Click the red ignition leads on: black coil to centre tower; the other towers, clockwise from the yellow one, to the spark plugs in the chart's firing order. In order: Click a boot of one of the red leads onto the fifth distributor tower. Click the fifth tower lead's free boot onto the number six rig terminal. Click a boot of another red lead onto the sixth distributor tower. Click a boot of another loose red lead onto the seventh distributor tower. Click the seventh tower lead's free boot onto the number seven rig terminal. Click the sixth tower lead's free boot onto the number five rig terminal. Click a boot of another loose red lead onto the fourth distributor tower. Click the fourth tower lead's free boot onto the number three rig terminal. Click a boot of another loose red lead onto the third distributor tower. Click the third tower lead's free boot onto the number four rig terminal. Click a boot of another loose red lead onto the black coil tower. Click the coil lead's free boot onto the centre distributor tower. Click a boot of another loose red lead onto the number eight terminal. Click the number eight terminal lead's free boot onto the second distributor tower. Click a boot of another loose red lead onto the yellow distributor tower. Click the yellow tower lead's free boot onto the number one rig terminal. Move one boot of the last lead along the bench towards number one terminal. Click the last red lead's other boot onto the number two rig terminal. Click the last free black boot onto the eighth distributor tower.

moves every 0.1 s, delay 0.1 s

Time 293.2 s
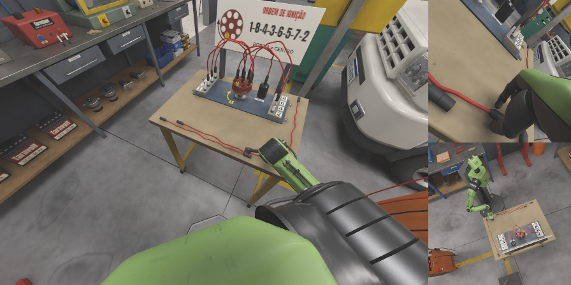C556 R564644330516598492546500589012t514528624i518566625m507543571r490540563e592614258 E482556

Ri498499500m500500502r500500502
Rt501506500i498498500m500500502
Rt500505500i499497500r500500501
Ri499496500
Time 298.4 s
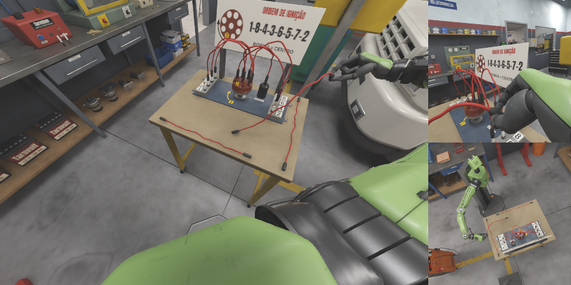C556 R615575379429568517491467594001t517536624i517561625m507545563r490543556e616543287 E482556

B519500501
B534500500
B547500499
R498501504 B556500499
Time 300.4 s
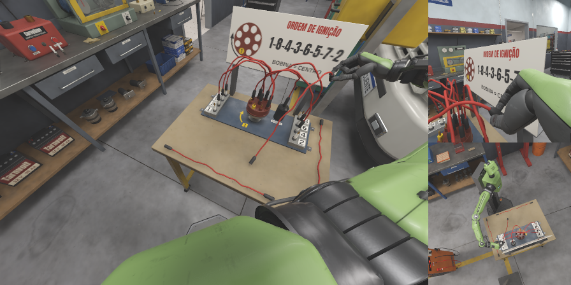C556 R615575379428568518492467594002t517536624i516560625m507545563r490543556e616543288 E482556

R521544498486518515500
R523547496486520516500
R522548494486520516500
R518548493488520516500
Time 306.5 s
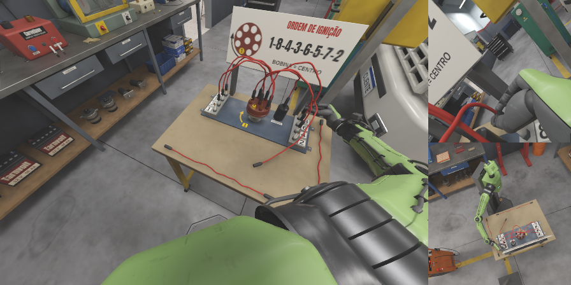C556 R616619385419520555557506582000t515536624i516559625m506544573r490540566e613582277 E482556

R500502500t506541476i508462476m500500497r500500497
R500504499500501500500t506543473i509459473m500500497r500500497
R500506499m500500497r500500497
R500509498m500500497r500501497
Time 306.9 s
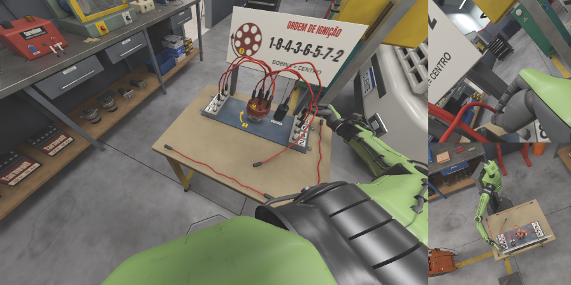C556 R616619385419520555557506582000t516538624i516558625m506544569r490540561e613582277 E482556

R500511497m500500497
R499512497
R499514496i508457472m500500497r500501498
R499515496
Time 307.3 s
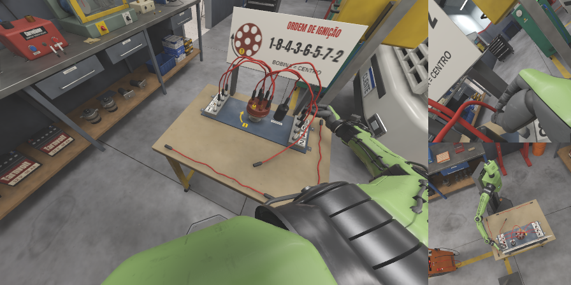C555 R616619385419520555557505582000t517540623i517560625m506544565r490541558e613583277 E482556

R499516495498500500500
R499517495
R500514496t505536476i508452470m500501499r500501499
hold
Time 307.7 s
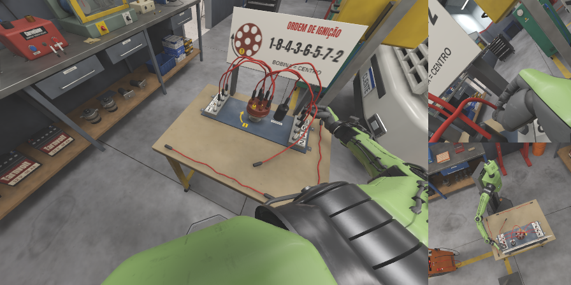C555 R615621384419520555557504582000t518545622i518565626m506544563r490542556e613584277 E482556

hold
hold
hold
hold
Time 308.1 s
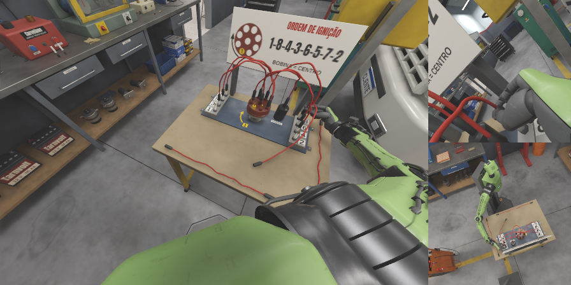C555 R615621384419520555557504582000t518546621i518566626m506545562r490543555e613585277 E482556

R501510498t502525485i504462482
R502506499t500508497i500488497
R502504500498500501500t500499500i500501500
R502502500t500499499i500503500
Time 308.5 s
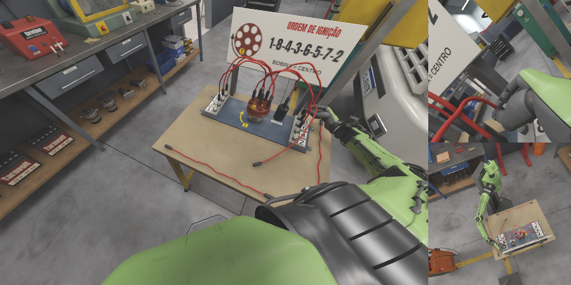C555 R615621384419520555557504582000t518544622i518566626m506545562r490543555e613584277 E482556

R502500501t500498499i500504500
R503498500t499497500i500504500m500500501r500500501
R509495495499498499500t498487502i499504500m500499505r500498505
R517491490498497498500t497484502i498500500m500499506r500497506
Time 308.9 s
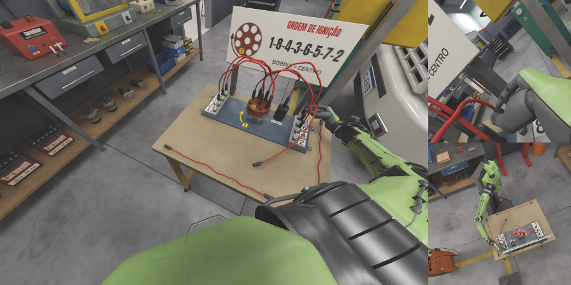C556 R615621383419520555557506582003t519540622i518570626m506545563r490543556e613583276 E482556

R522483487498495493500t497488501i498496499m500500506r500498507
R522474487497491488500t498496500i498496499m500500506r500499505
R515467488497487485500t499500500m500499505r500500504
R505465488496483484500m500500502
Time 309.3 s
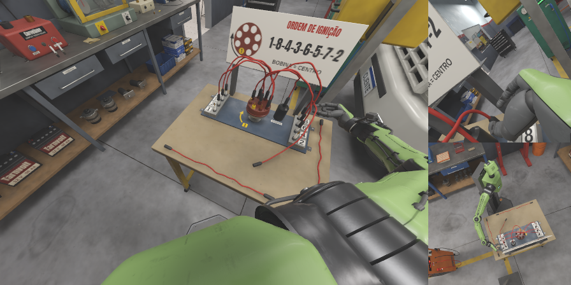C556 R622616379417527549552504585016t516526624i516569626m506544569r490540563e616574277 E482556

R493471484495479485500t500500501m500500502
R483478479494475487500
R477484473493472490500
R474487468492470493500
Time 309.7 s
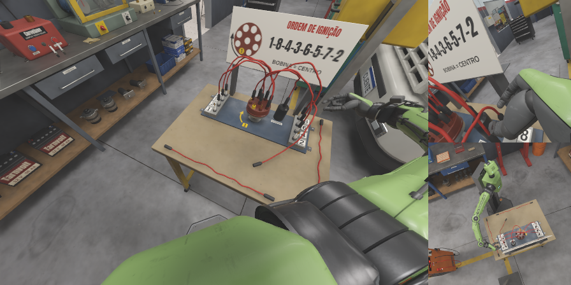C556 R622603371416550520524502597015t515526624i515568625m506543573r490540566e618558282 E482556

R473488464491469496500t500508498i501493498m500500499
R474488462489469498500t500502500i500497500m500500501
R476487461488469500500t501509498i501493499m500500499
R478486461488470502500t502520493i503482494m500500497r500500497
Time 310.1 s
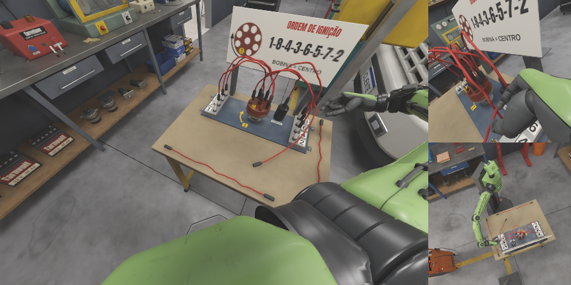C556 R613599358419556483487512598009t515530624i516565624m506543573r490540566e616547288 E482556

R481485464488472503500t500502500i500499500m500500501r500500501
R485485468488475504500t501509497i501491497m500500499r500500499
R488486474489479504500t499488503i498510503m500500502r500500502
R492488480491483504500
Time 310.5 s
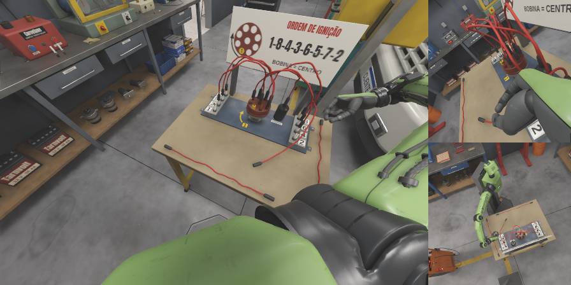C556 R605592339436546439445528579000t516539622i517556623m506543573r490540565e612541295 E482556

R495492488494490503500t499490503i498509503
hold
hold
hold
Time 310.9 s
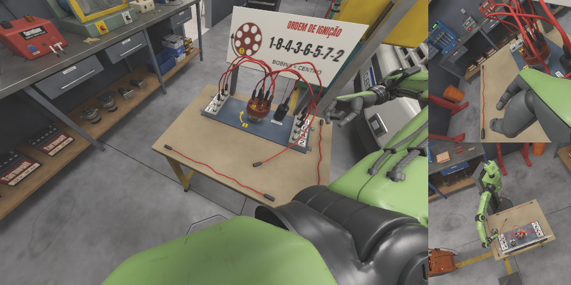C556 R603588334445537425432532566009t515530624i515564625m507543574r490540566e610540299 E482556

R500500500
R500496500e500496499
R500488500e500489500
R500480500e500482500
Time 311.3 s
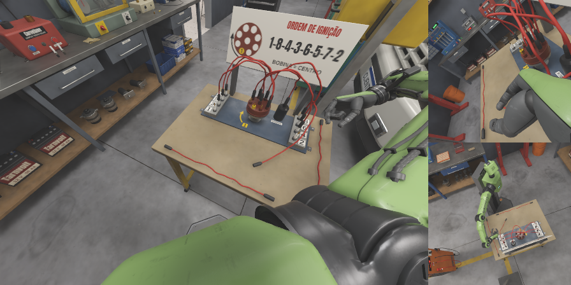C556 R603588333445537426432532566009t515530624i515564626m507543574r490540566e610540299 E482556

R499474499e500478500
R499473499e500476500
R499475499e500477500
R499476499e500477500
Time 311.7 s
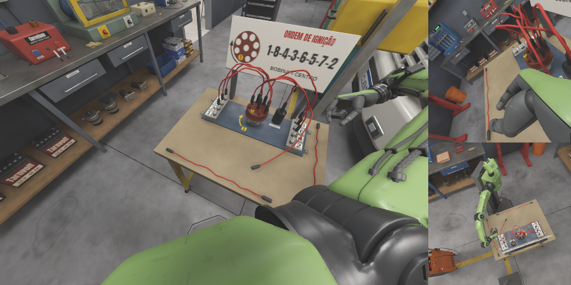C556 R603587334445537425432532566009t515530624i515564626m507543574r490540566e610539299 E482556

R499477499e500477500
R499477499e500477500
R499478499e500478500
R500483499e501479499
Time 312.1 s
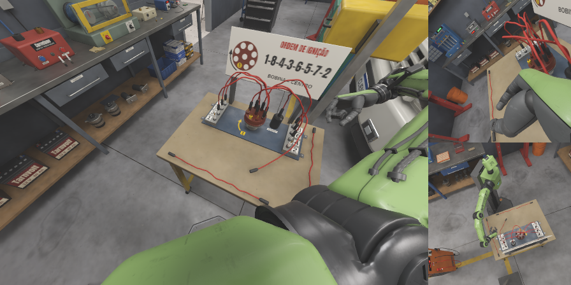C556 R603587334445537425432532566009t515530624i515564626m507543574r490540566e610538299 E482556

R500491499e501487499
R500497500
hold
hold
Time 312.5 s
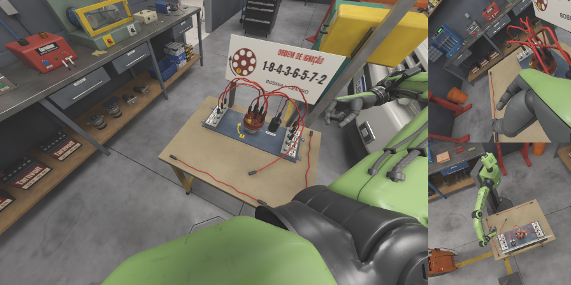C556 R603589333445537426432532566009t515530624i515564626m507543574r490540566e610540299 E482556

hold
hold
B500500503
B500500511
B500500523
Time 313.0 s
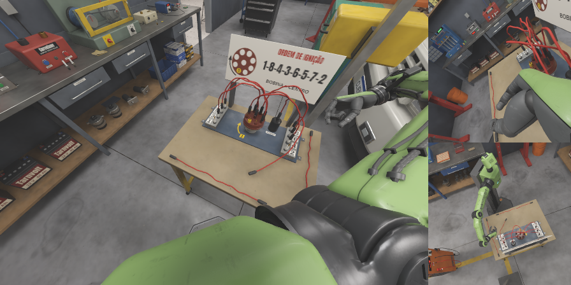C556 R603588333445537426432532566009t515530624i515564626m507543574r490540566e610540299 E482556

R498500501 B500500535
B500500546
B500500556
B500500564
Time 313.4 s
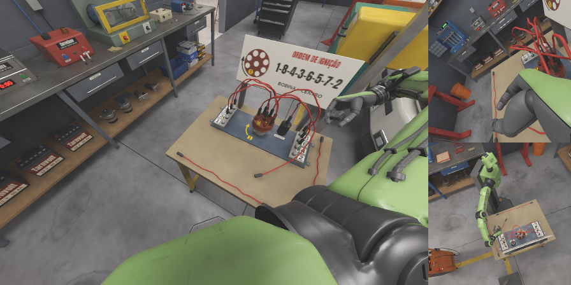C556 R603589334444537426432532566009t515530624i515564626m507543574r490540566e610540299 E482556

R499499501 B500500570
B500500575
R498500501 B500500579
B500500582
